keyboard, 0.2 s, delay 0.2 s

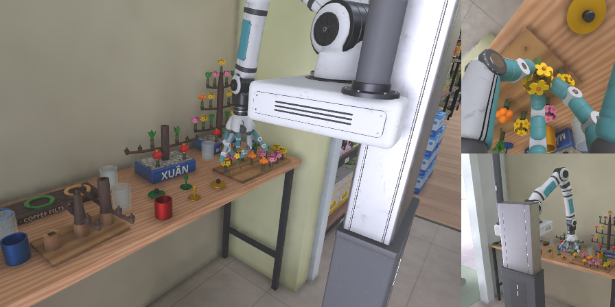R 49 387 1061, 0 100 0, -63 0 78, 24, tips 0 -19 145, 105 -34 135, 12 17 145, -12 17 145, -106 -34 135. Base. Camera 500, 2 34 94, 100 -5 0

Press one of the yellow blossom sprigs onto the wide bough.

> a52 r20 s9 q1 x17 thumb 0 5 -5 index -4 1 3 middle -3 -3 -4 ring 3 -4 -3 little 1 0 1
